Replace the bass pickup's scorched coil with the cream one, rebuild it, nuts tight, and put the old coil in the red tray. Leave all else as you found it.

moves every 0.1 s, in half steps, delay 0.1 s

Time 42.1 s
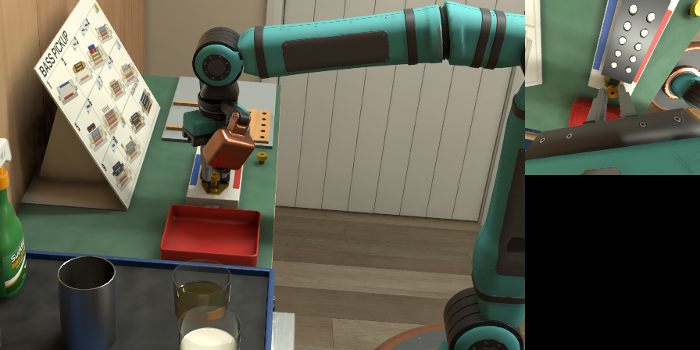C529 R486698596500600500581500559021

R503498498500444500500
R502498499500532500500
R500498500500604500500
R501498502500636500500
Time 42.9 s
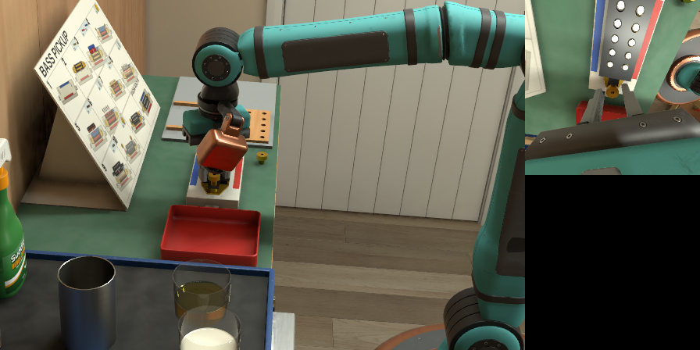C529 R486698596500600500596500529033

R502498499498652501500
R502496499498650501500
R503498500500650500500
R503498500500650500500
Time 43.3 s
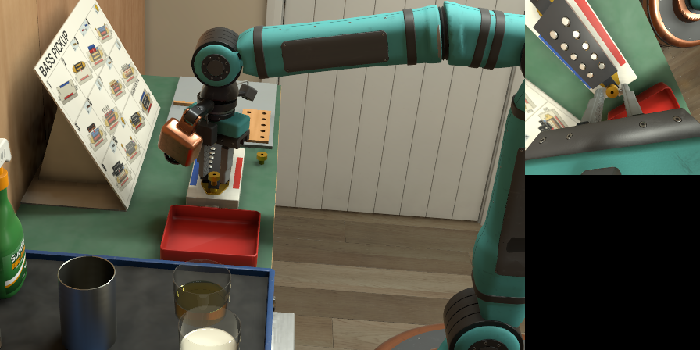C529 R486698595500600500586500448033

R503498500500652500500
R503498500501652502500
R503496500501652502500
R500498500502650499500
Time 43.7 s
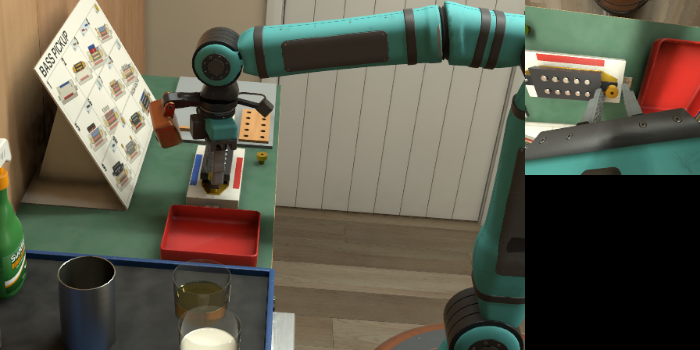C529 R486698596500600499519499402033

R500498500500650500500
R500498500500650500500
R502498499500650500500
R503496500500652500500
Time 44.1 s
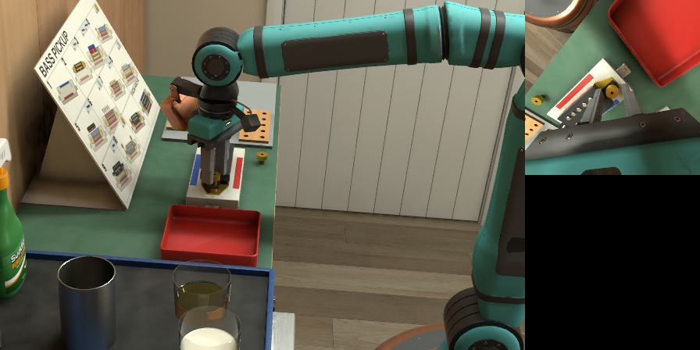C529 R486698596500600500433500426033

R502498499500652500500
R503498500500652500500
R502498499500650500500
R503498500500650500500
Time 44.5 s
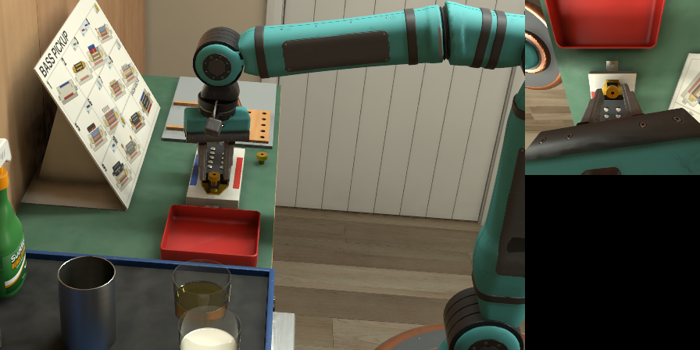C529 R486698596499600500400499490033

R502498499499650498500
R503498500499652498500
R500498500499652498500
R501498502500644500500
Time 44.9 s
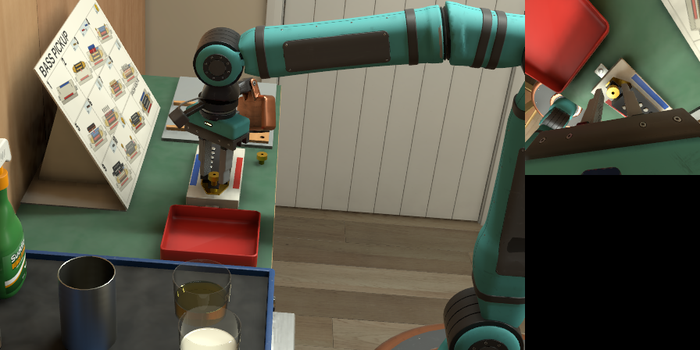C529 R486698595500600500425500567033

R500498500500604500500
R503498500500560500500
hold
hold
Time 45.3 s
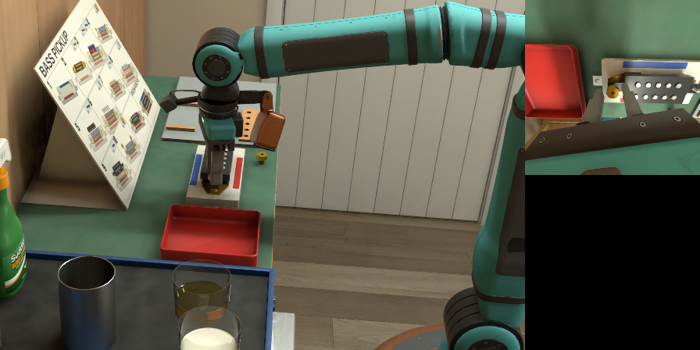C529 R486698596500600500480500598033

hold
hold
R502496499500454500480
R502496499500406500500
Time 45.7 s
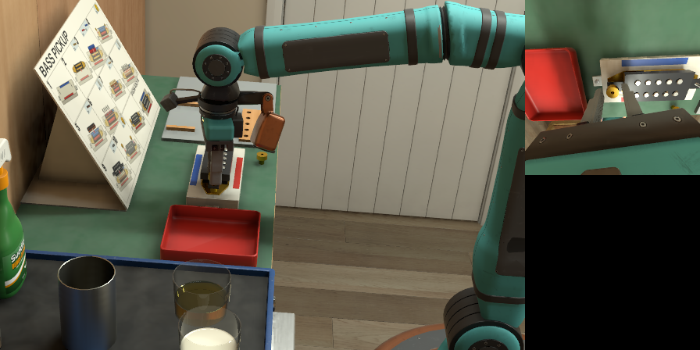C529 R486698596500600500484500599033

R502496499500368500500
R502496499500354500500
R502496499500350500500
R502496499500348500500
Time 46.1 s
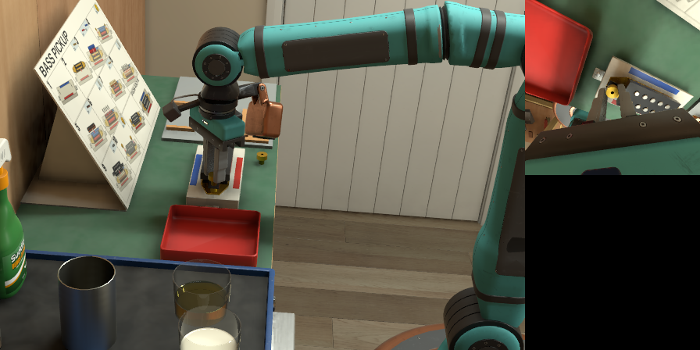C529 R486698596500600500432500574021

R502496499500348500500
R502498499500348500500
R502496499500348500500
R502496499500348500500
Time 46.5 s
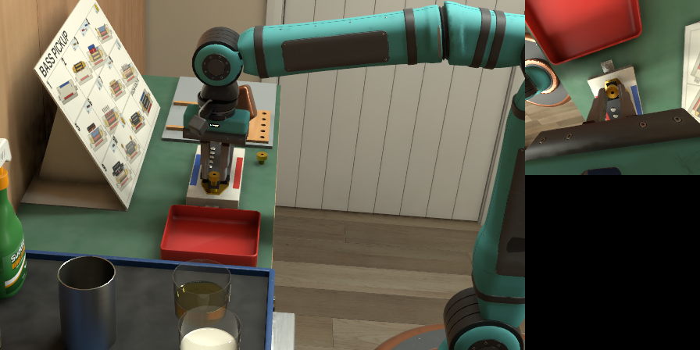C529 R486698596500600500401500489021

R502496499500348500500
R502498499500348500500
R502498499500348500500
R502496499500348500500
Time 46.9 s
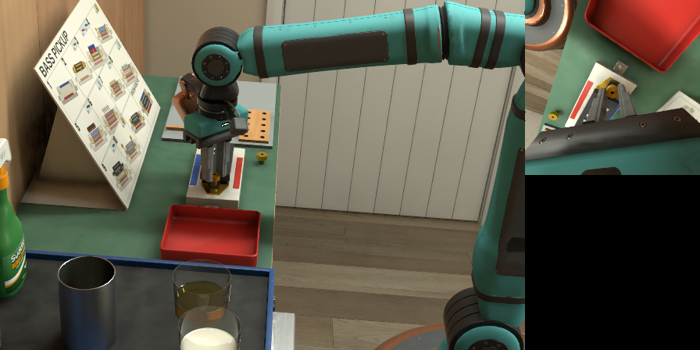C529 R486698596500600500433500426021

R502498499500350500500
R502498499500350500500
R502498499500350500500
R502496499500348500500
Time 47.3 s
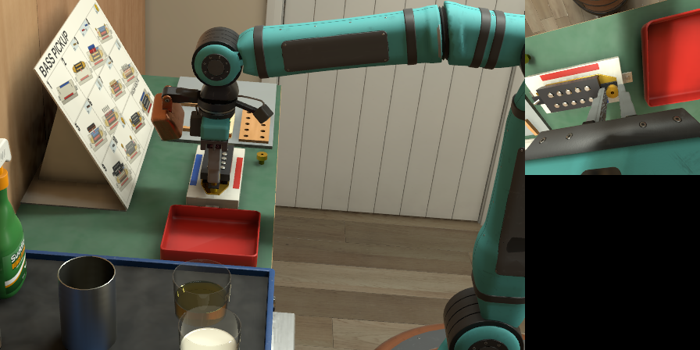C529 R486698596500600500520500402021

R502498499500348500500
R502498499500348500500
R502498499500350500500
R502496499500350500500
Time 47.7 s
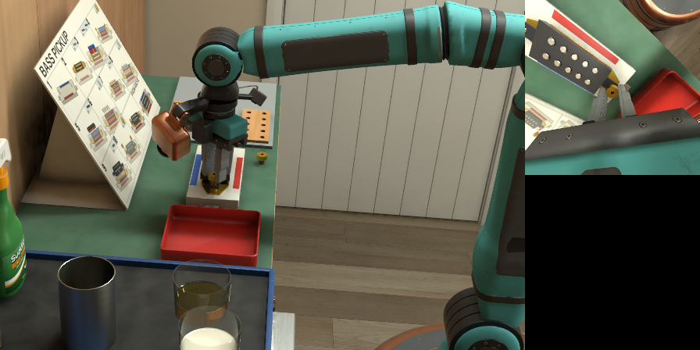C529 R486698596500600500581500441021

R502498499500350500500
R502498499500348500500
R502498499500348500500
R502498499500348500500
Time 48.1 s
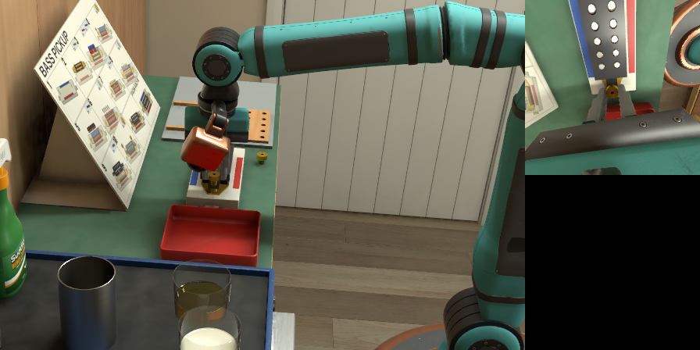C529 R486697596500600500598500519021

R502498499500348500500
R502498499500364500512
R502498499500442500500
R502498499500532500500
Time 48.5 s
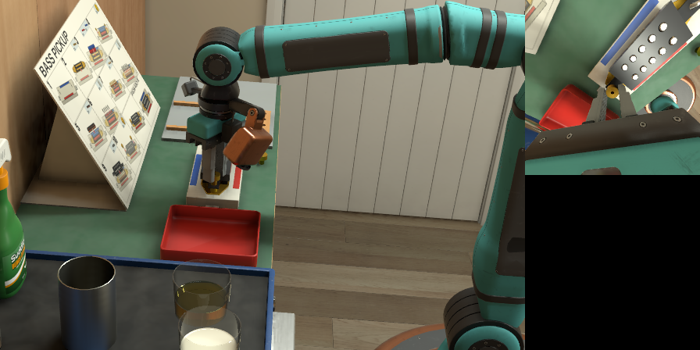C529 R486697596500600500552500585032

R503496500500604500500
R503496500500636500500
R503496500500648500500
R503498500500650500500
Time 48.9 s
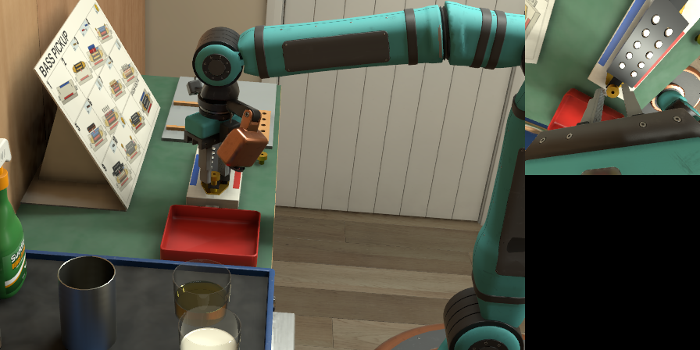C529 R486697595500600500582500557033

R501498502500652500500
R501498502500650500500
R500498500498650501500
R502498499498650501500
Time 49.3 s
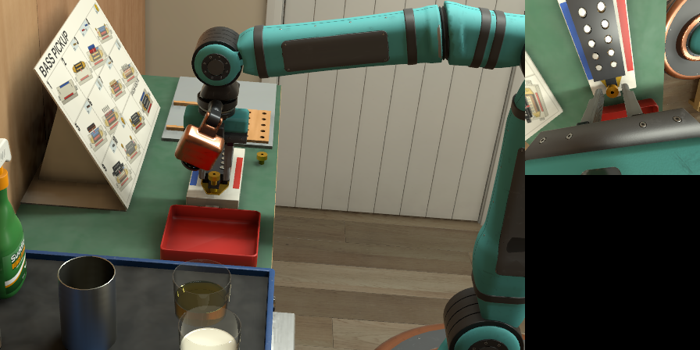C529 R486697596500600500597500478033

R502498499500652500500
R503498500500652500500
R503498500500652500500
R503498500501650502500
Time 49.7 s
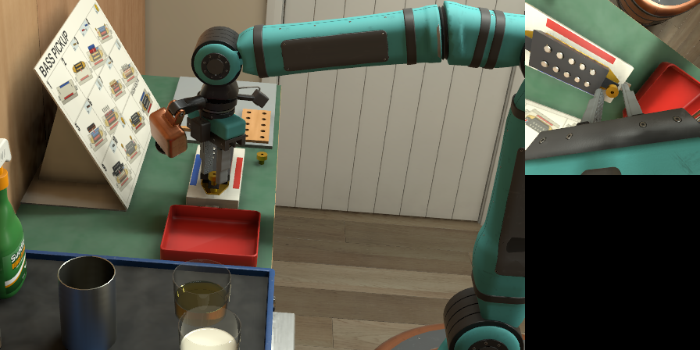C529 R486697596500600500558499418033

R502498499501650502500
R502498499500650500500
R502498499500652500500
R503498500500652500500
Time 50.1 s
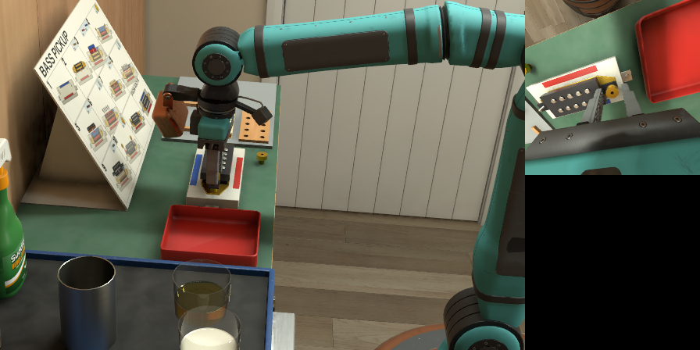C529 R486697596500600500469499405033

R503498500500652500500
R503498500500650500500
R502496499500650500500
R500496500502650499500
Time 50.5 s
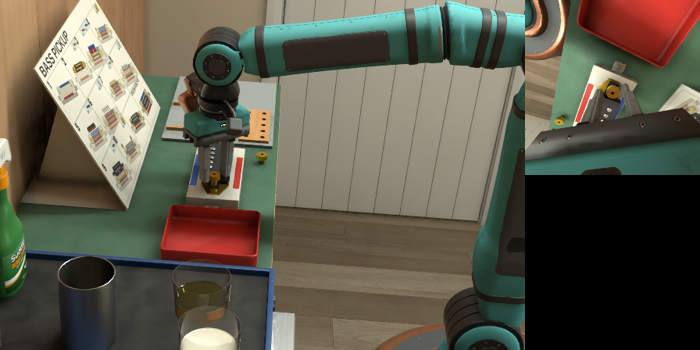C529 R486697596499600500409499460033

R500496500502652499500
R500498500499652498500
R503498500500652500500
R503498500500650500500
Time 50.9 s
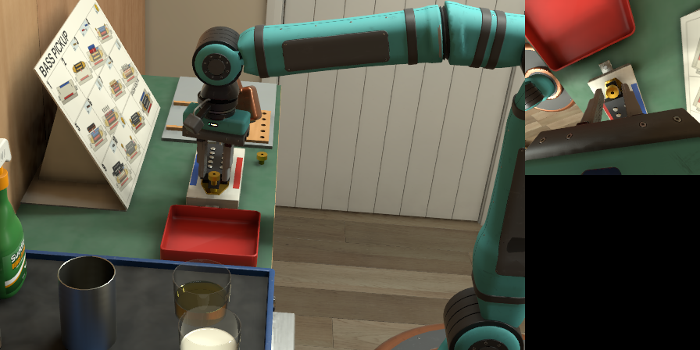C529 R486697596500600500409500541033

R503498500500650500500
R502498499500644500500
R502498499500606500500
hold
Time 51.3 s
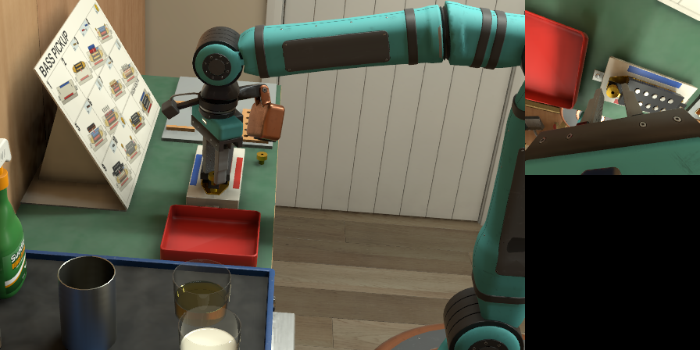C529 R486697596500600500458500591033

hold
hold
hold
hold
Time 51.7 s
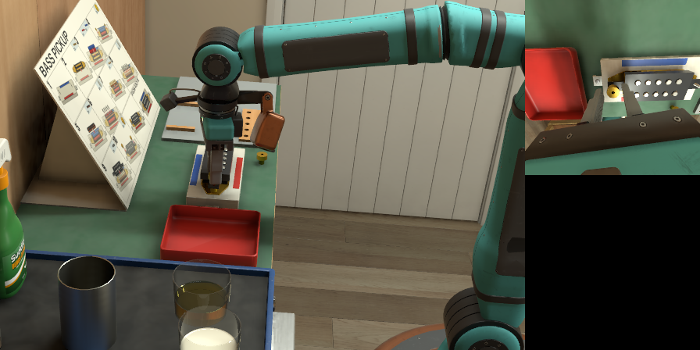C529 R486697595500600501483499599033

R501498502498454501480
R501498502498408501500
R503498500500370500500
R503498500500354500500
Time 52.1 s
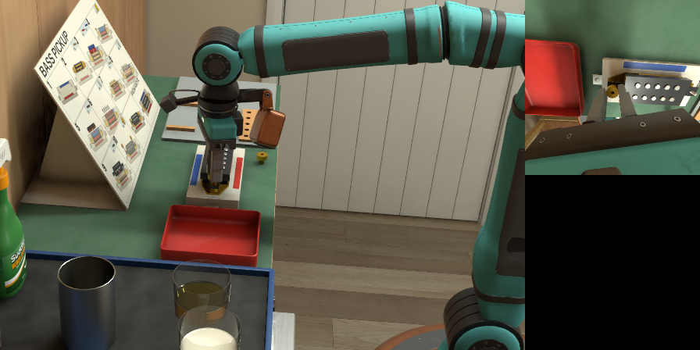C529 R486697596500600500465500594021

R503498500500350500500
R503498500500350500500
R503498500500350500490
R503498500500348500500
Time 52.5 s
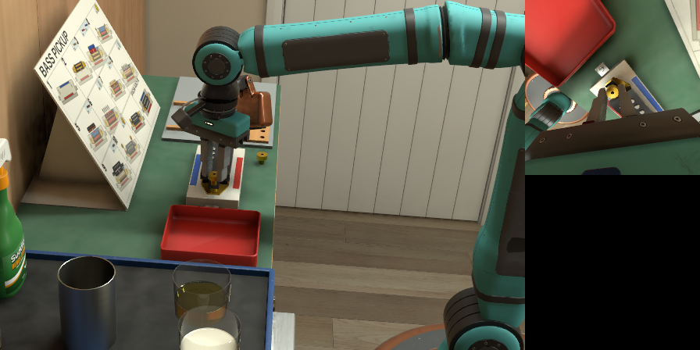C529 R486697596500600500408500540021

R502498499500348500500
R502498499500348500500
R502498499500350500500
R502498499500350500500
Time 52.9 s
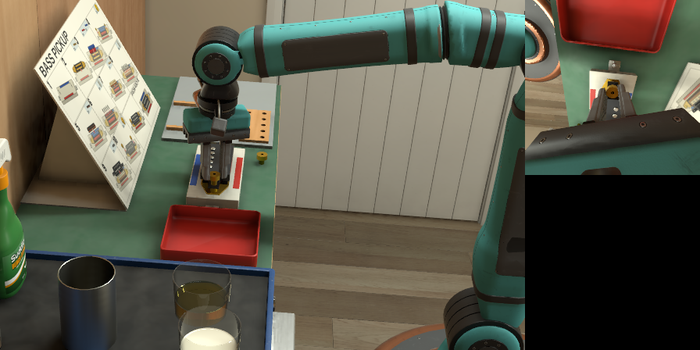C529 R486697596500600500409500459021

R502498499500350500500
R500498500500348500500
R500498500500348500500
R500498500500348500500
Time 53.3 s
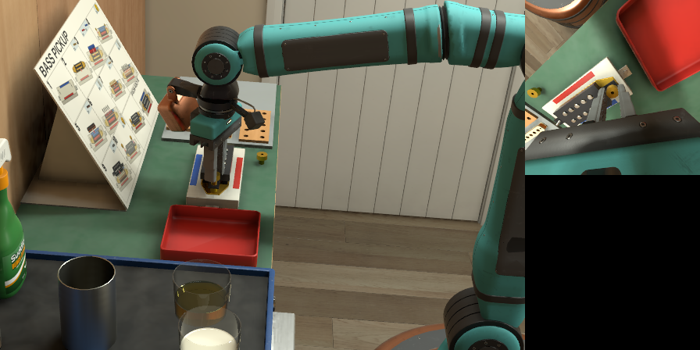C529 R486697596500600500469500405021

R500498500498348501500
R502498499498348501500
R502498499498350501500
R502498499498350501500
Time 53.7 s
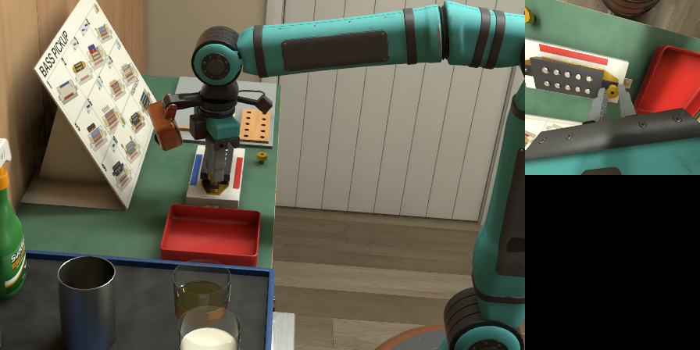C529 R486697596500600500559500419021

R502498499498350501500
R502498499500348500500
R502498499500348500500
R502498499500348500500
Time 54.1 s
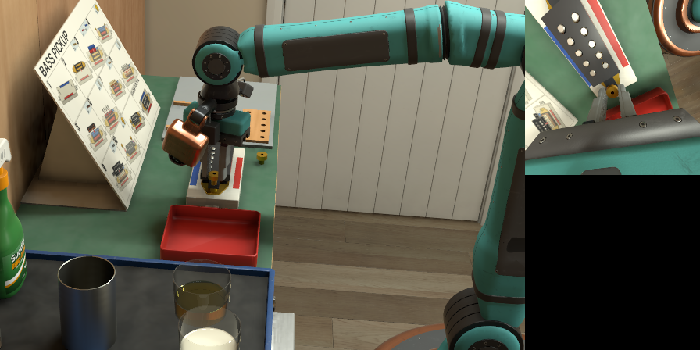C529 R486697596500600500598500478021

R502498499500350500500
R502498499500350500500
R502498499500350500500
R502498499500364500512
